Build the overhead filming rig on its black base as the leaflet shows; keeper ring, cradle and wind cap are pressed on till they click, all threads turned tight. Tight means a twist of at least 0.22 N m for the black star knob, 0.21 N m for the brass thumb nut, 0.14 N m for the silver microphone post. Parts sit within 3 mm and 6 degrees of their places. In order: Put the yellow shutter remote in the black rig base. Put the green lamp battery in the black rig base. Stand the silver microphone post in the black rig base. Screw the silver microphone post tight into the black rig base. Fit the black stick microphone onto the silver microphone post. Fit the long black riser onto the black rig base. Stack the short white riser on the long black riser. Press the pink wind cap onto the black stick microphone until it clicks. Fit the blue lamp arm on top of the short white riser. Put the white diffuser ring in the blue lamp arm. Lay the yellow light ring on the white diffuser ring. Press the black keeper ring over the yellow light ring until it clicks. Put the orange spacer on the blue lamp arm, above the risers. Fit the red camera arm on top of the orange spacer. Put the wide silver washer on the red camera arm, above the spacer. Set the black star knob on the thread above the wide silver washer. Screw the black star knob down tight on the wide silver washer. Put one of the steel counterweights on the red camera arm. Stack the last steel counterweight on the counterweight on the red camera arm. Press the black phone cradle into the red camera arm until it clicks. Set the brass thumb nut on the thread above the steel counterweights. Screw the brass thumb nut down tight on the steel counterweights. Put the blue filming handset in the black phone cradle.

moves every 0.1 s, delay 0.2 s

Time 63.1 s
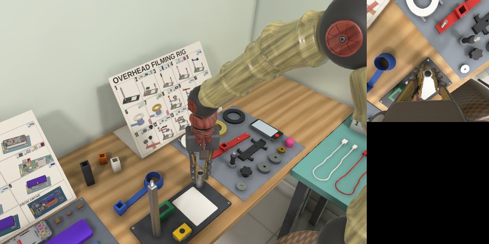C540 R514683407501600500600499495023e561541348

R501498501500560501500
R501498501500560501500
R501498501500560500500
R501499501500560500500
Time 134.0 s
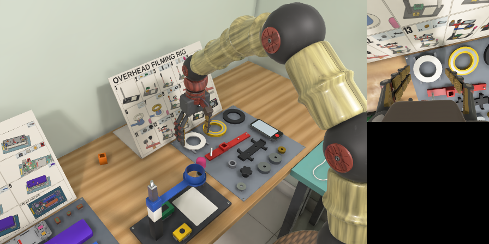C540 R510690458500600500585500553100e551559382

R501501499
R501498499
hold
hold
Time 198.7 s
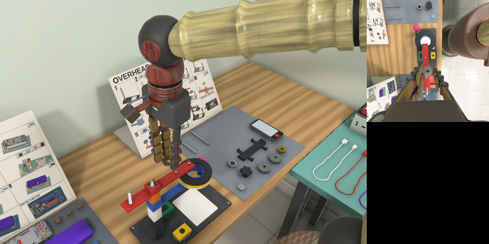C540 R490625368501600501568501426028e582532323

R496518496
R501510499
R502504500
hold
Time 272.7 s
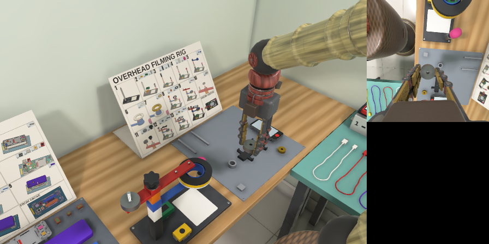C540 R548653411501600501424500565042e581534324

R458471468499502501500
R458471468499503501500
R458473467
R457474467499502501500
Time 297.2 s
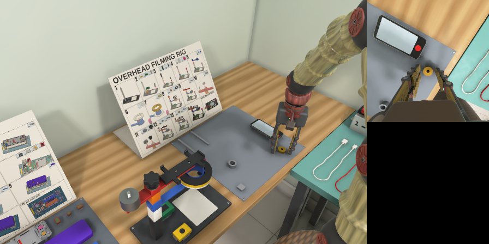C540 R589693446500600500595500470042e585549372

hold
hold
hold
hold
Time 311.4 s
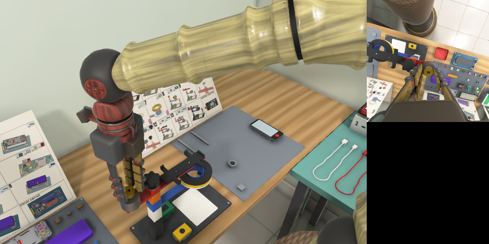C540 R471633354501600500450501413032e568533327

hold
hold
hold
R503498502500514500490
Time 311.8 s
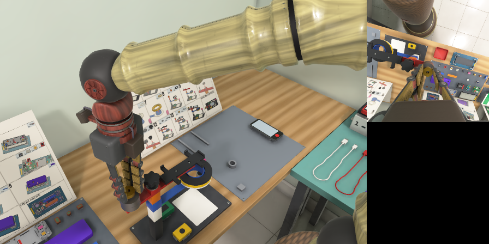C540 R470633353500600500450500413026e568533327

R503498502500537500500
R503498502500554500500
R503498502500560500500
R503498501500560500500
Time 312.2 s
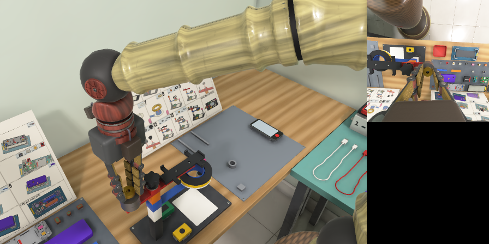C540 R470633353500600500426500433025e568533327

R503498501500560500500
R503498501500560500500
R503498501500561500500
R503498501500561500500
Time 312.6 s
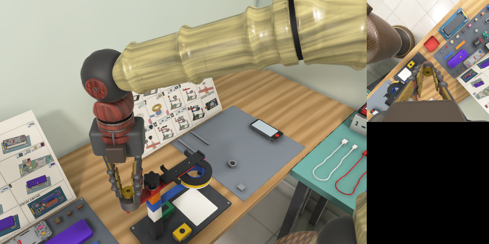C540 R470633353500600500400500508025e568533326

R502498501500561500500
R502498501500560499500
R502498501500560499500
R502498501500560500500
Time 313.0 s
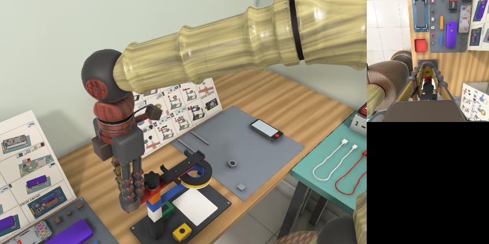C540 R470633353500600500431500572025e568533326

R502498501500561500500
R502498501500561500500
R502498501500561500500
R502498501500560500500
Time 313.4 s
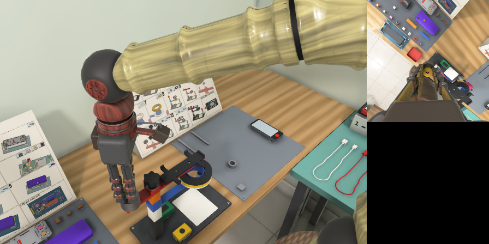C540 R471633353500600500517500599025e568533326

R502498501500560500500
R502498501500560500500
R502498501500561500500
R502498502500561500500
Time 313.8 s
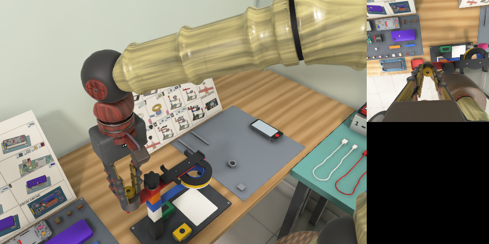C540 R471633353500600500584500555025e568533326

R502498502500561500500
R502498502500560500500
R502498502500560500500
R502498502500560500500
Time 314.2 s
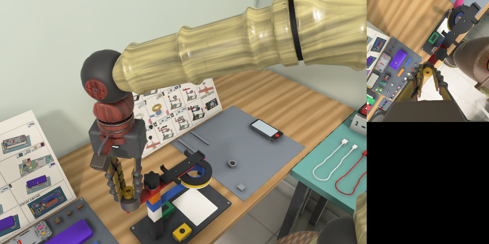C540 R471633353500600500597500475025e568533327

R502498502501561500500
R502498502501561500500
R502498502500560500500
R502498502500546500500
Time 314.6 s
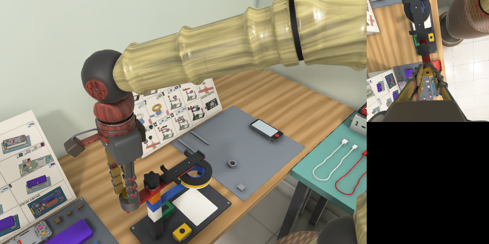C540 R470633353500600500548500412025e568533327

R502498502501524499500
hold
hold
R502498500500500500500
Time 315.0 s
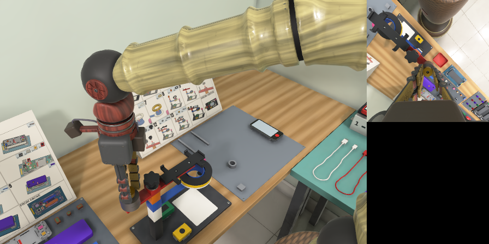C540 R470633353500600500498500400025e568533327

hold
hold
hold
hold
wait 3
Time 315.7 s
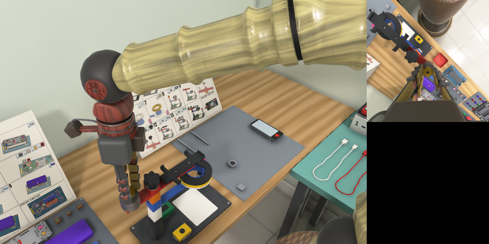C540 R470633353500600500498500400025e568533327

hold
R502498500500500500510
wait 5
R501499500500494500500
R501499501501473500500
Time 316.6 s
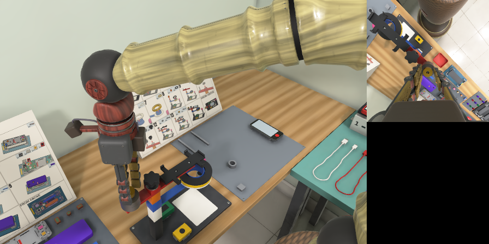C540 R471633353500600500498500400036e568533326

R502498502501453500500
R502498501500442500500
R502498500500441500500
R502499500500440500500
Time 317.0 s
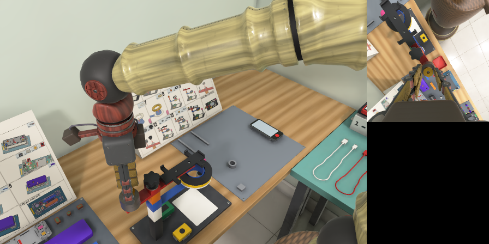C540 R471633353500600501531500405035e568533327

R502498500500440500500
R501498500500440500500
R501498500500441500500
R501499500500441500500
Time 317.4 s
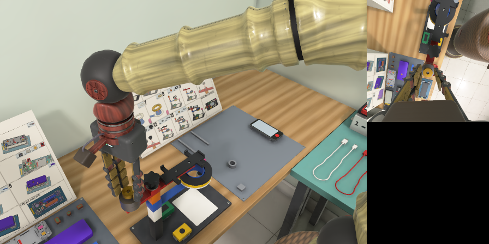C540 R471633354500600500591500458035e568533326

R502499500500440500500
R502498500500440500500
R502498500500440500500
R501498500500441500500
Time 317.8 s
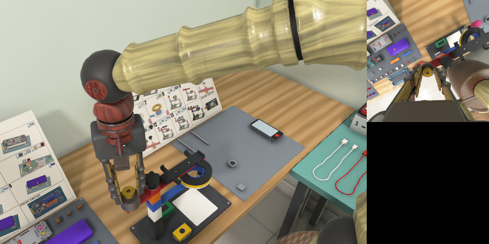C540 R471633354500600500592500538035e568533327

R501499500500441500500
R501499500500440500500
R502498500500440500500
R502498500500440500500
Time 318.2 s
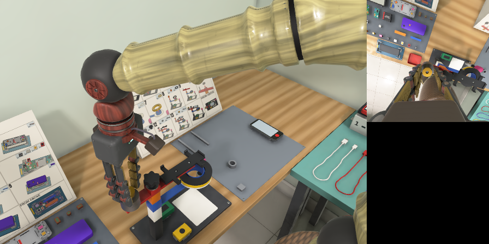C540 R471633354500600500535500594035e568533327

R501498500500441501500
R501499500500441501500
R502498500500440500500
R502498500501440500500
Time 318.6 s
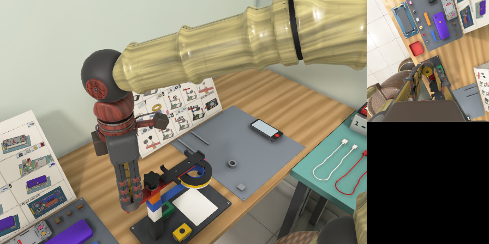C540 R471633354500600500455500589035e568533327

R501498500501440500500
R501499499500441500500
R501499500500441500500
R502498500500440501500
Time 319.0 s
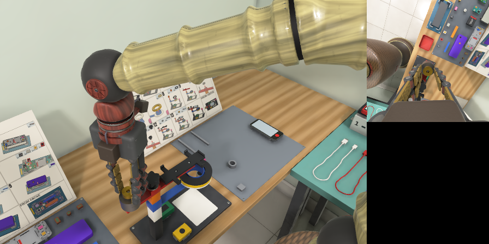C540 R471633354500600500404500527035e568533327

R502498500500440501500
R502498500500440500500
R501499500500447500500
R501499500500468500500
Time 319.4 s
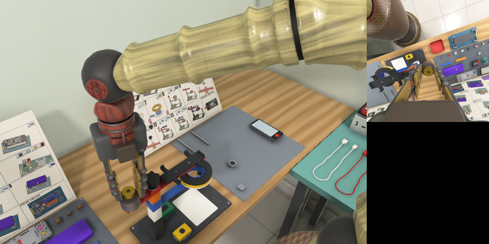C540 R471633354500600500410500456035e568533326

hold
hold
R502498500500500500482
hold
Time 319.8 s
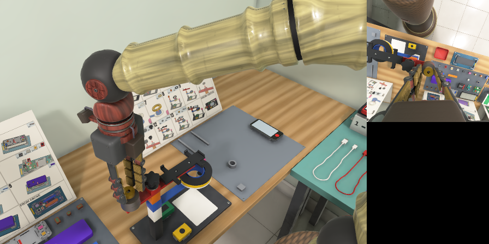C540 R471633354500600500450500413035e568533327

R501498500
hold
hold
hold
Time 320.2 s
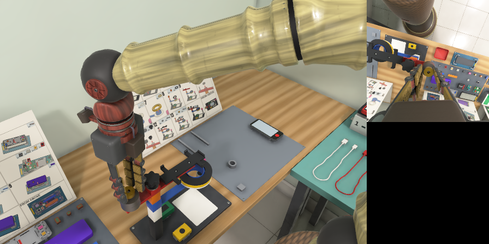C540 R471633353500600500450500413030e568533327

hold
hold
hold
R503498502501517500500
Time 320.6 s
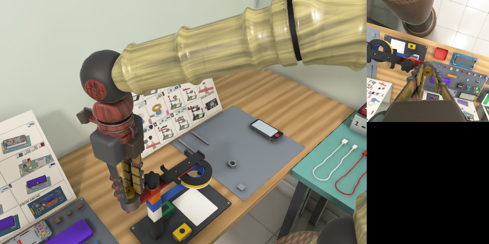C540 R470633353500600500450500413026e568533327

R503498502501539500500
R503498502500555500500
R503498502500560500500
R503498502500560500500
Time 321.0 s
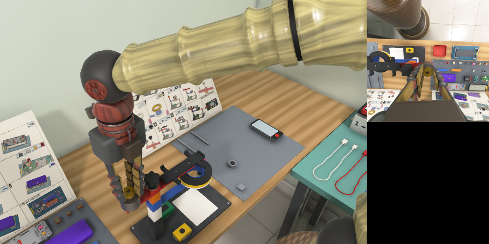C540 R470633353500600500425500434025e568533327

R503498501500560500500
R503498501500561500500
R503498501500561499500
R503498501500560499500
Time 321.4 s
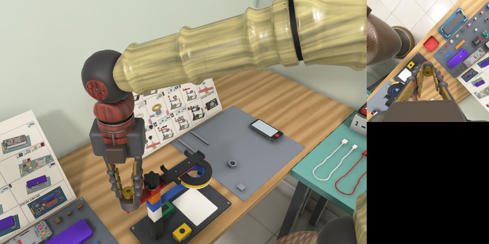C540 R470633353500600500401500510025e568533326

R503498501500560499500
R503498501500561500500
R502498501500561500500
R502498501500561499500
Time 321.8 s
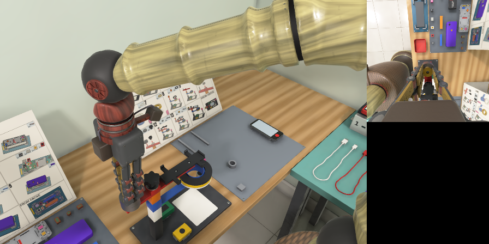C540 R470633353500600500440500580025e568533326

R502498501500560499500
R502498501500560500500
R502498501500561500500
R502498501500561500500
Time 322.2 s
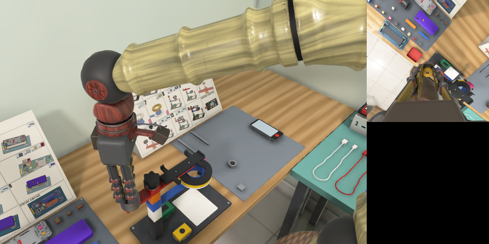C540 R471633353500600500518500598025e568533327

R502498501500561500500
R502498501500560500500
R502498501500560500500
R502498501500561500500
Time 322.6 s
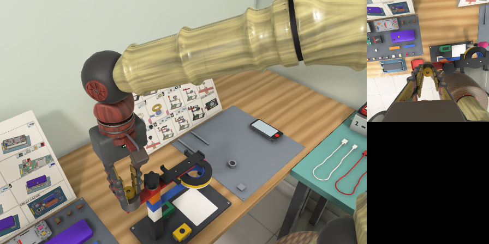C540 R471633353500600500585500553025e568533327

R502498502500561500500
R502498502500561500500
R502498502500560500500
R502498502500560500500
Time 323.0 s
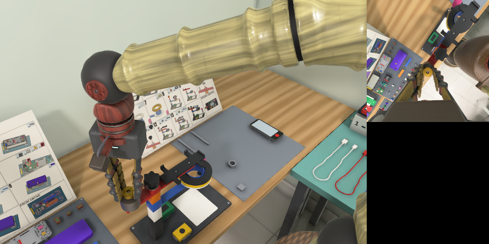C540 R471633353500600500596500473025e568533327

R502498502500561500500
R502498502500561500500
R502498502500560499500
R502498502500544499500
